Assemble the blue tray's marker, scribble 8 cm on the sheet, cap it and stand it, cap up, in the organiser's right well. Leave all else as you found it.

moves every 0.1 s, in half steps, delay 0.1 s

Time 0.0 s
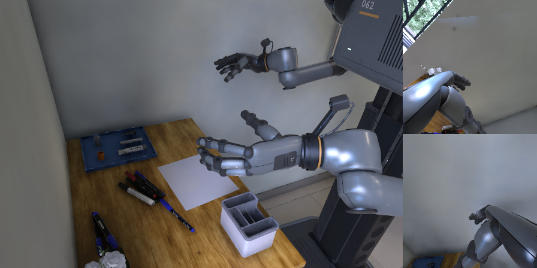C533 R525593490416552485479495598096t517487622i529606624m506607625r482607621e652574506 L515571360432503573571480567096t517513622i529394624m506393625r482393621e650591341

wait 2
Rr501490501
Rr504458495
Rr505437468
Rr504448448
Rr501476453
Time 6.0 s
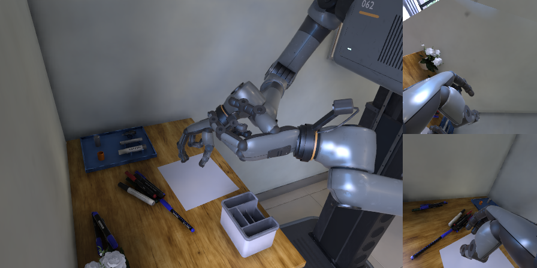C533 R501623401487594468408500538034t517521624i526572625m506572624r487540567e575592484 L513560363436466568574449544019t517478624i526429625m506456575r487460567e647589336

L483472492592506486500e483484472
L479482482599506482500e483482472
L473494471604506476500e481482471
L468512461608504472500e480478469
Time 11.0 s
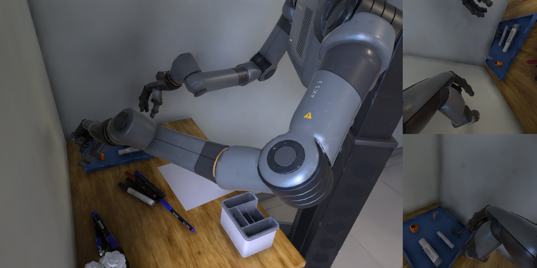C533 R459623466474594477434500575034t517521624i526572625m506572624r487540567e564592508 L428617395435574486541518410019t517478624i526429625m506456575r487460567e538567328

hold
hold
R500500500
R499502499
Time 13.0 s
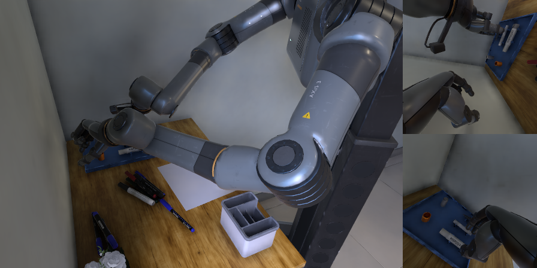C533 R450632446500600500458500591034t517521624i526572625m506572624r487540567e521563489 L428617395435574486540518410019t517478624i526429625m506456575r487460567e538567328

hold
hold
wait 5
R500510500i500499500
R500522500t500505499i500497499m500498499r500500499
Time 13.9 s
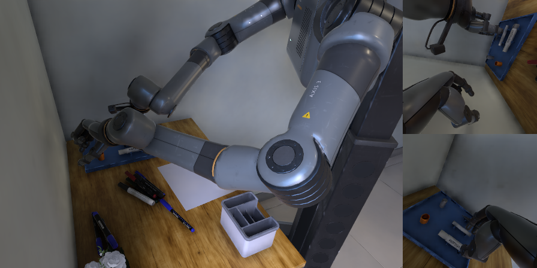C533 R450634446500600500458500591034t517521624i526571625m506572624r487540567e521563488 L428617396435574486540518410019t517478624i526429625m506456575r487460567e538567328

R500536500500502500500t500502500i500499500m500499500
R501546501t500501500
R501550501
R499548501t500502500i500497500m500498500
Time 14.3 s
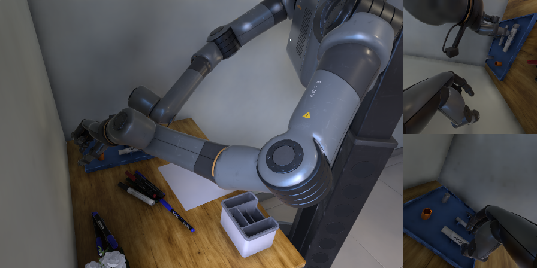C533 R450643446500600500459500591031t517523623i526571625m506571624r487540566e523566484 L428617395435574486540518410019t517478624i526429625m506456575r487460567e538567328

R499536501t500504500i499494500m500495500
R501524501
R501514501t500504500i499494500m500495500
R500506500t500503500i499494500m500495500
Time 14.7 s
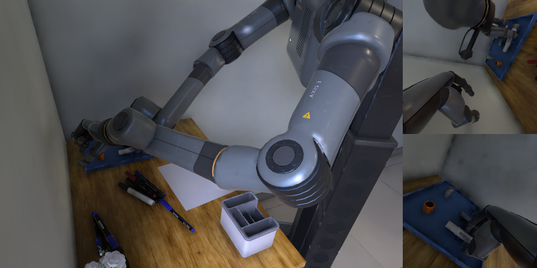C533 R450648447500600500459500591022t517527623i525565625m506566624r487540566e525568480 L428617395435574486540518410019t517478624i526429625m506456575r487460567e538567328

Rt500503500i499494500m500495500
R500500500t500504500i499494500m500495500
Rt500504500i500499499m500495500
Rt499500500i500497499m500499500
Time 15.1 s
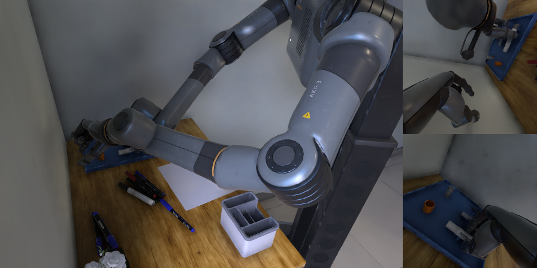C533 R450648447500600500459500591015t517529624i525561625m506561625r487540566e525568480 L428617396435574486540518410019t517478624i526429625m506456575r487460567e538567328

Rt500506498i500494498m500498498
Rt501513496i499491497m500495497r500500497
Rt502518495i499489497m500493497
Rr500500497
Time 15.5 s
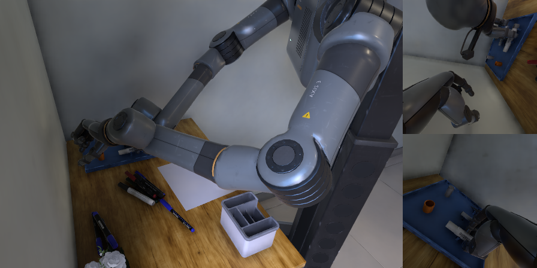C533 R450648447500600500459500591013t517530623i525559625m506560624r487540564e525568480 L428617396435574486540518410019t517478624i526429625m506456575r487460567e538567328

Rr500500497
Rt502516495m500493497r500500497
Ri499489496r500500497
hold
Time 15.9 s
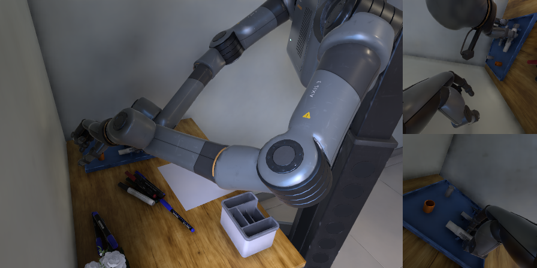C533 R450648447500600500459500591012t517531623i525560625m506560624r487540561e525568480 L428617396435574486540518410019t517478624i526429625m506456575r487460567e538567328

R500496500r500501497
R500482500
R501464499e488488524
R500442500r500501499e482480536
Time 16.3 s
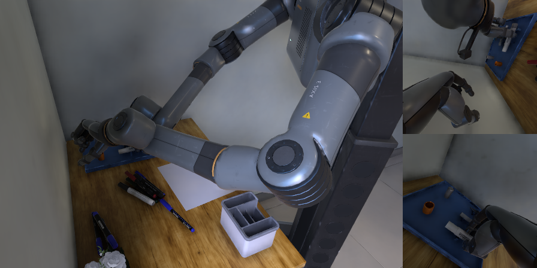C533 R450644446500600500459500591012t517531623i525559625m506560624r487541558e524566483 L428617395435574486540518410019t517478624i526429625m506456575r487460567e538567328

R500424503
R499414501
R500414500
R500430500
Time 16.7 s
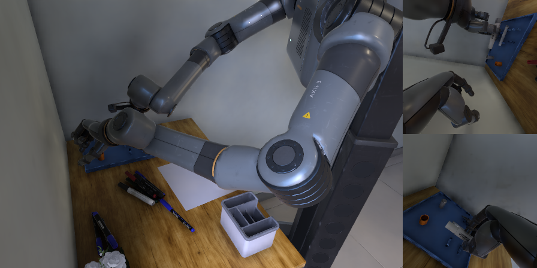C533 R450627447500600500459500591012t517531623i525559625m506560624r487542557e520562491 L428617396435574486540518410019t517478624i526429625m506456575r487460567e538567328

R500452500
R500476500
hold
hold
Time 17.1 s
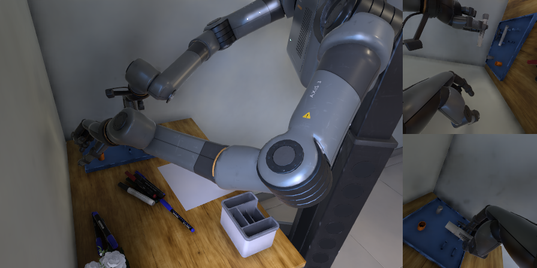C533 R450620447500600500459500591012t517531623i525559625m506560624r487542557e520560492 L428617395435574486540518410019t517478624i526429625m506456575r487460567e538567328

hold
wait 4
R504506499499498501500
R511512494499496501500
R518520490499492504500
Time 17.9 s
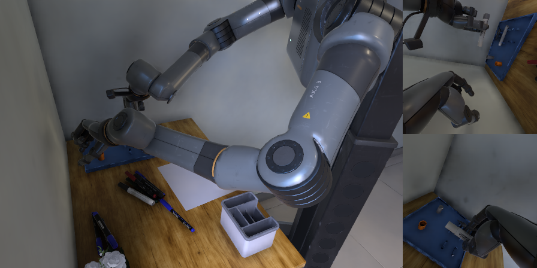C533 R452622446499600499457500590012t517531623i525559625m506560624r487542557e520561493 L428617395435574486540518410019t517478624i526429625m506456575r487460567e538567328

R527530484496488507500
R535538478494484509500
R545542474492478511500e529536525
R552544467490472513500e539544529
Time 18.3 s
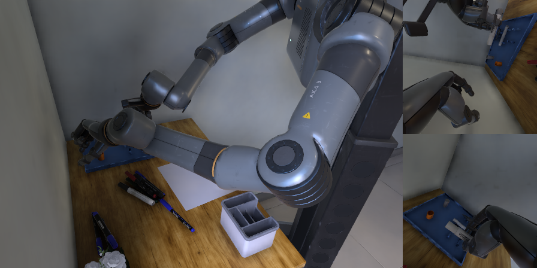C533 R460631440492599494444501583012t517531623i525559625m506560624r487542557e525567497 L428617395435574486540518410019t517478624i526429625m506456575r487460567e538567328

R557542464487468513500e544546532
R557538461486464514500e550546535
R556532460483460514500e559548537
R555528461480458514500e568550539
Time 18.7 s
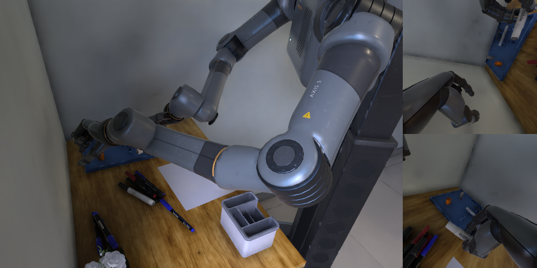C533 R472638430485597480423502564012t517531623i525559625m506560624r487542557e536577504 L428617395435574486540518410019t517478624i526429625m506456575r487460567e538567328

R552520464479456513500t503517495m500494498r500501499e578548537
R546512467479454510500e587546534
R539508471477454509500e594544527
R535504473476452507500e599542516
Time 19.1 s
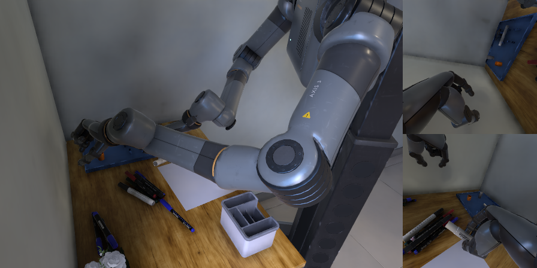C533 R481641423488592463407503537012t517531623i525559625m506560624r486543556e554587511 L428617396435574486540518410019t517478624i526429625m506456575r487460567e538567328

R532500475475454506500e599536504
R527498481476456505500e589530494
R521496484477460503500e569522489
R515496487477464500500e547514489
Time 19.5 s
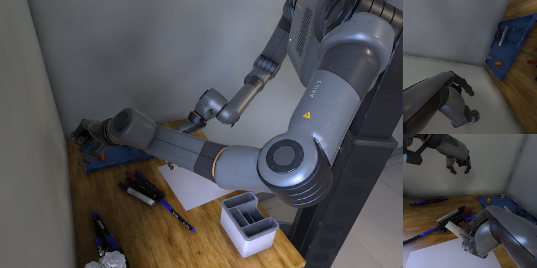C533 R488640417503583444400504500012t517531623i525559625m506560624r486543556e572594510 L428617396435574486540518410019t517478624i526429625m506456575r487460567e538567328

R514494488479468499500e530506492
R513494493480470497500e515502496
R511494494482472496500e506502497
R508490494482476496500e499502499
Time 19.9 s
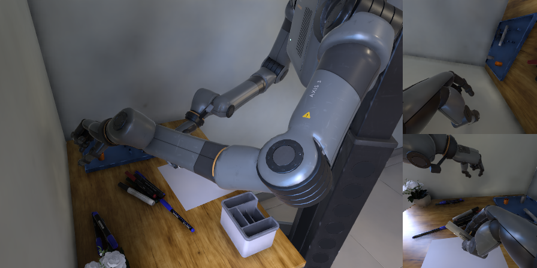C533 R491639415516574435402504480012t517531623i525559625m506560624r486543556e576595509 L428617396435574486540518410019t517478624i526429625m506456575r487460567e538567328

R507490496483478495500e496500496
R507492498483478495500e494500492
R506492500482480493500e494502489
R504490504479482490500e494506483
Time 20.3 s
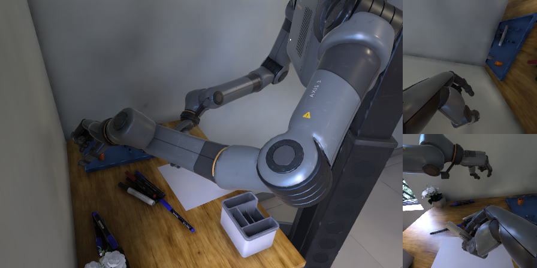C533 R493637415530564429407504464012t517531623i525559625m506560624r486543556e576595507 L428617395435574486540518410019t517478624i526429625m506456575r487460567e538567328

R503488508477482489500e494506477
R500486514474484486500e495506473
R496486524470492482500e500504472
R492488537467502482500e510504479
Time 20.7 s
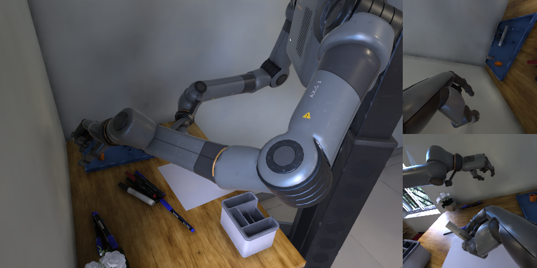C533 R493633418543545422411505454012t517531623i525559625m506560624r486543556e575596502 L428617395435574486540518410019t517478624i526429625m506456575r487460567e538567328

R489492554466514484500e522506488
R487496565467524485500
R488502569473530488500
R492506565477530492500
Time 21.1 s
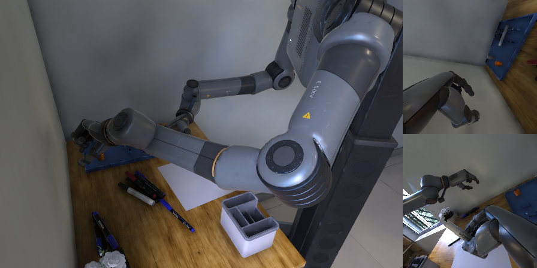C533 R490631430532520408405505468012t517531623i525559625m506560624r486543556e582598500 L428617396435574486540518410019t517478624i526429625m506456575r487460567e538567328

R495508557483526495500
R498506545489522497500
R499506530491516497500e521498504
R499504516496508499500
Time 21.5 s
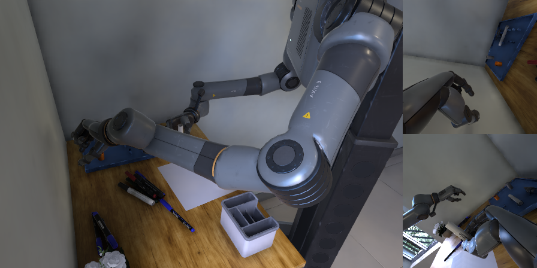C533 R489632440516510402401505484012t517531623i525559625m506560624r486543556e589598500 L428617395435574486540518410019t517478624i526429625m506456575r487460567e538567328

hold
R500500503
hold
hold
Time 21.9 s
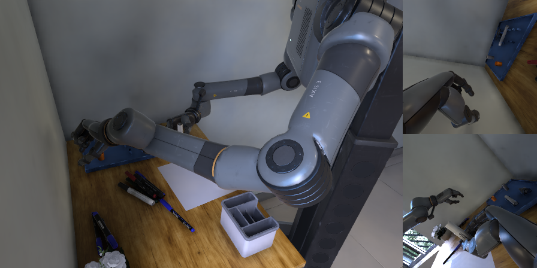C533 R489633441516510402401505485012t517531623i525559625m506560624r486543556e589598500 L428617395435574486540518410019t517478624i526429625m506456575r487460567e538567328

hold
L497510509501498499500
L492530528503492494500e481514526
L487552557503488489500e461520549
R500500500 L481566585504486487500e447524571
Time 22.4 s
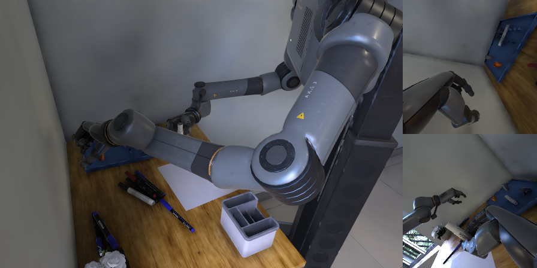C533 R489633441516510402401505485012t517531623i525559625m506560624r486543556e589598500 L427623402439577484546518413019t517478624i526429625m506456575r487460567e534570334

L482568608503484489500e443524590
L486556620500484494500e442518600
L490538619500488500500e450508597
L494520601499492504500e462502583
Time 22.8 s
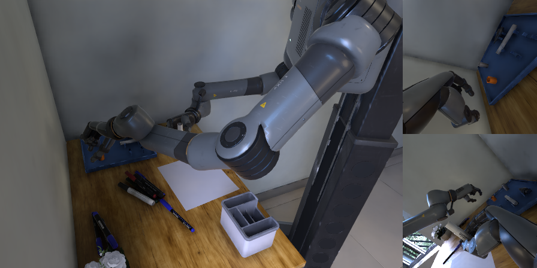C533 R489633441516510402401505485012t517531623i525559625m506560624r486543556e589597500 L423636429444580477556516419019t517478624i526429625m506456575r487460567e522573355

L497508572499496507500e474498558
L498502537e488498530
L499500510e497500509
hold
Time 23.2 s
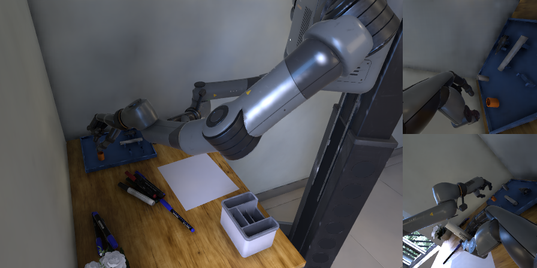C533 R489633441516510402401505485012t517531623i525559625m506560624r486543556e589598500 L423636436443578476557517420019t517478624i526429625m506456575r487460567e518573363

hold
hold
hold
hold
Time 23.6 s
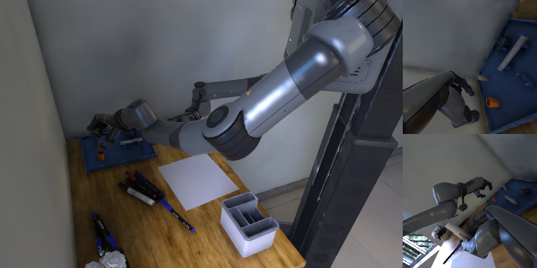C533 R489633441516510402401505485012t517531623i525559625m506560624r486543556e589598500 L423636436443578476557517419019t517478624i526429625m506456575r487460567e519573363

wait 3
L501510501t500501500
L503522503
L504536504499500499500
L501544504t500496500i500503500
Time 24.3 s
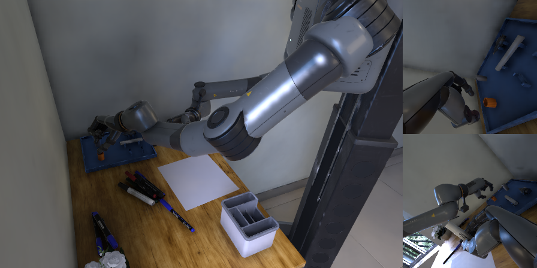C533 R489633441516510402401505485012t517531623i525559625m506560624r486543556e589598500 L423640436443578476557517419020t517479624i526429625m506456575r487460567e520575366

L501538504t500494500i500505500
L503526503i500505500
L504516501t500495500i500505500
L501508499t500496500i500505500
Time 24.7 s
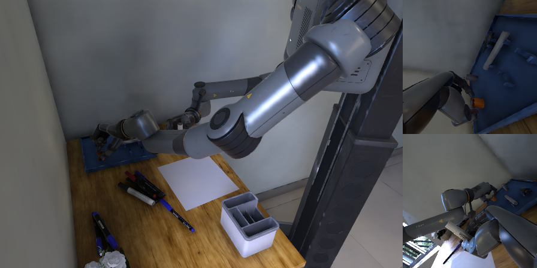C533 R489633441516510402401505485012t517531623i525559625m506560624r486543556e589598500 L424647437443579476557516419012t517473624i525433625m506456575r487460567e522578370

Lt500496500i500505500
Lt500496500i500506500
Lt500498499i500503499
Lt501494498i500506498m500500498r500500498
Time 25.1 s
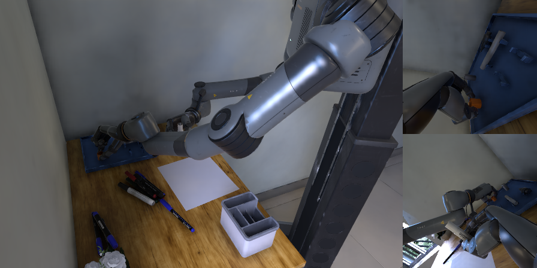C533 R489633441516510402401505485012t517531623i525559625m506560624r486543556e589598500 L424648437443579476557516419007t517471624i525438626m506456575r487460567e522578370

Lt501490497i499509497m500500497r500500497
Lt501489497i499509497
Li499510496m500500497r500500497
Lt502489498i499510497m500500497r500500497
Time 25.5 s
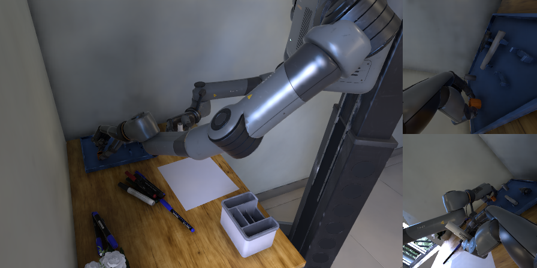C533 R489633441516510402401505485012t517531623i525559625m506560624r486543556e589598500 L424648437443579476557516419005t515469623i525439625m506456572r487460564e522578370

Lm500500497r500500497
Lt503489497m500500497r500500497
hold
Lt504490497m500500497r500499497
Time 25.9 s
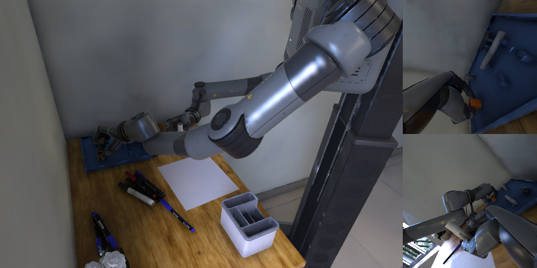C533 R489633441516510402401505485012t517531623i525559625m506560624r486543556e589598500 L424648437443579476557516419005t515469623i525439625m506456568r487459560e522578370

L500496500
L503482500500498500500m500500497r500499498
L504464499
L516442498504496496500m500499498r500499499e487476454
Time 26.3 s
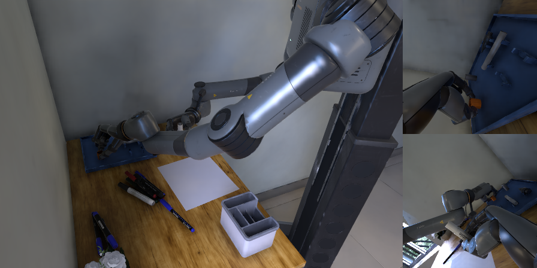C533 R489633441516510402401505485012t517531623i525559625m506560624r486543556e589598500 L424644437443579475558516420005t516469623i525439625m506456565r487458558e521577367

L530426498507492490500
L545422497510488487500
L559422496511486486500
L571426496514486483500
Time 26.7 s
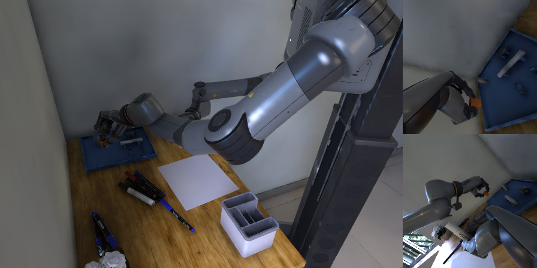C533 R489633441516510402401505485012t517531623i525559625m506560624r486543556e589598500 L432630436451584477564517425006t516469623i525439625m506455564r486458557e520572355

L582428496515486481500e513486449
L592430494515484481500e518488453
L599434496517484480500
L596440496515484481500
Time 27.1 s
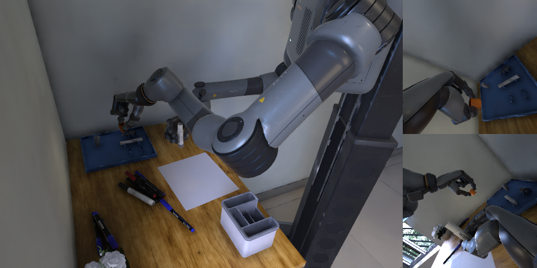C533 R489633441516510402401505485012t517531623i525559625m506560624r486543556e589598500 L454613435467593484575516436006t517469623i525439625m506455564r486458557e525570344

Rt503518494i499490497m500495498 L590448496514484483500
L585466496514488486500
L578482497513490487500e528510480
L569496498510490490500e525510485
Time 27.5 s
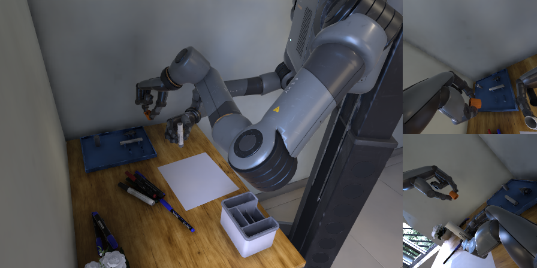C533 R489633441516510402401505485012t517531623i525560626m506560624r486543556e589598501 L473605434478597492582514444006t517469623i525439625m506455564r486458557e531572338

L559506499507492490500
L551508499506494491500
L544508501506496494500
L531506500
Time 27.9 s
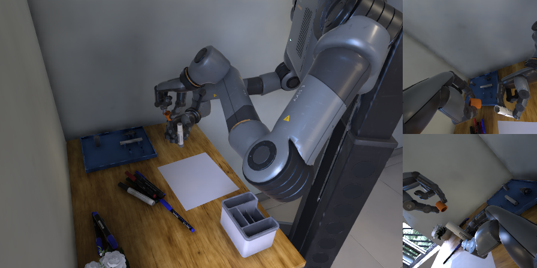C533 R489633441516510402401505485012t517531623i525560626m506560624r486543556e589598501 L484606434483598495585512449006t517469623i525439625m506455564r486458557e537575336

L520504500501498499500
L508502500501498499500
hold
hold
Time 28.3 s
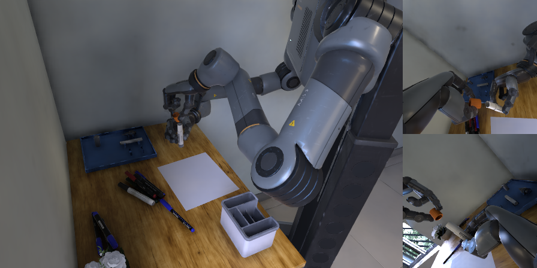C533 R489633441516510402401505485012t517531623i525560626m506560624r486543556e589598501 L487606434485599497586512450006t517469623i525439625m506455564r486458557e539575336

hold
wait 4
L499504501
L500506503
L501508504
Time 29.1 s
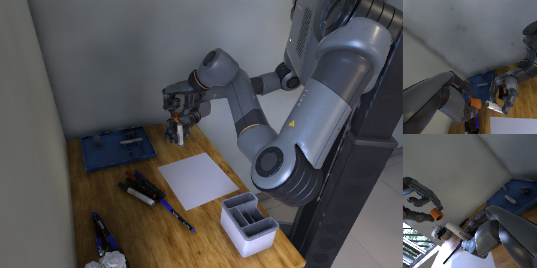C533 R489633441516510402401505485012t517531623i525560626m506560624r486543556e589598501 L487607434485599497586512450006t517469623i525439625m506455564r486458557e539576336

L501510504499498501500
L500510503
L500510503
L500512503
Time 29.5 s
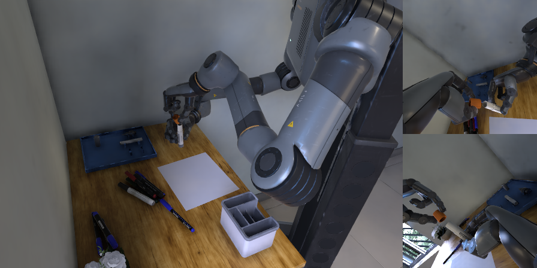C533 R489633441516510402401505485012t517531623i525560626m506560624r486543556e589598501 L487610435484599496586512451006t517469623i525439625m506455564r486458557e539577337

L500510503500498500500
L500508503
L500508503
L501506501
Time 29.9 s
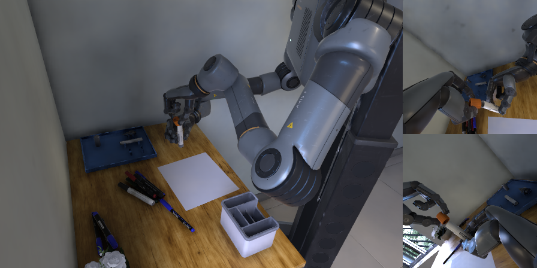C533 R489633441516510402401505485012t517531623i525560626m506560624r486543556e589598501 L487612436484599496587512451006t517469623i525439625m506455564r486458557e539578338

L503504503499500501500
L504502504497500503500
L504500504496500504500
L504500504493500507500
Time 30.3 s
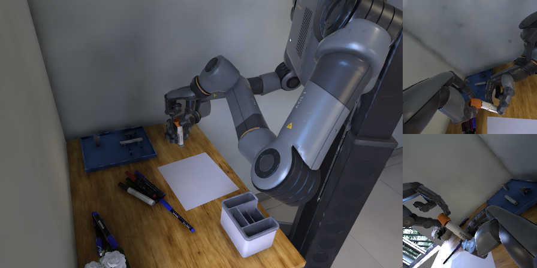C533 R489633441516510402401505485012t517531623i525560626m506560624r486543556e589598501 L488612436482598494586513451006t517469623i525439625m506455564r486458557e539578339

L507500504492498511500
L509502506487498516500
L507502507483498517500
L507502507482498519500
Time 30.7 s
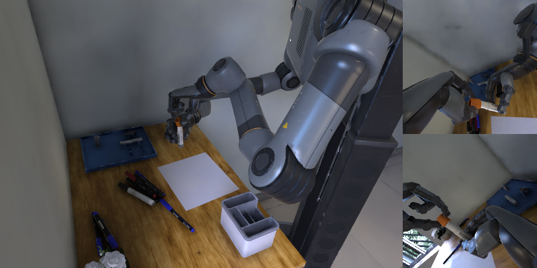C533 R489633441516510402401505485012t517531623i525560626m506560624r486543556e589598501 L489612437472595485585518451006t517469623i525439625m506455564r486458557e538580343

L507504507483498520500
L506506506483498520500
L504508504485498516500e489502520
L504508504487498513500t504490498i499511496m500500499e490502516
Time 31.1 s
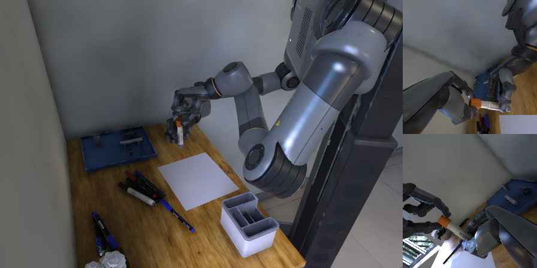C533 R489633441516510402401505485012t517531623i525560626m506560624r486543556e589598500 L490613438458586472583524449006t517469623i525439625m506455564r486458557e537582348

L503508503490500510500
L503510503494500506500
L501512501497500503500
L501512501
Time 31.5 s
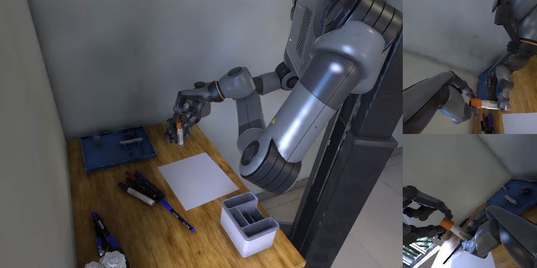C533 R489633441516510402401505485012t517531623i525560626m506560624r486543556e589598500 L490615438454583469582526448006t518470624i525439625m506455563r486458557e536583350

L501512501
L501512501
L500510500t501494499i499505499
L500506500t500501500i500501500
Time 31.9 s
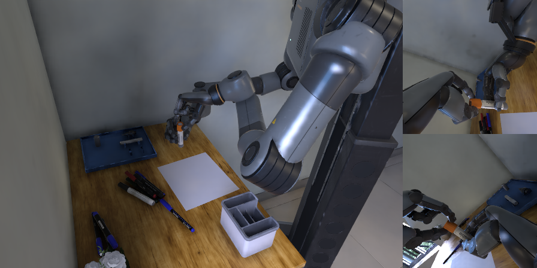C533 R489633441516510402401505485012t517531623i525560626m506560624r486543556e589598500 L490617438454583469582526448007t517470624i525439625m506455563r486458557e537583350

Rt502516495i499489496 L500504500i500499500
Lt500502500i500499500
Lt500502500i500498500
Lt500503500i500497500
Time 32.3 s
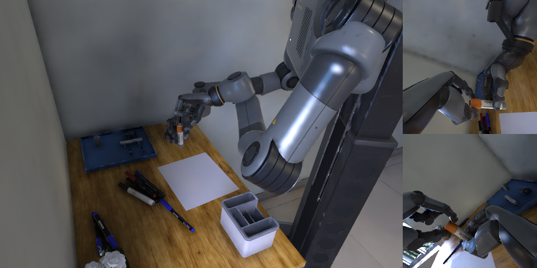C533 R489633441516510402401505485012t517531623i525559625m506560624r486543556e589598500 L490618439454583469582526448010t517473624i525437625m506455563r486458557e537583350

Lt500507500i501492500m500501504r500501504
Li501492500m500502507r500501505
Lm500502508r500501505
Lm500500506r500501505
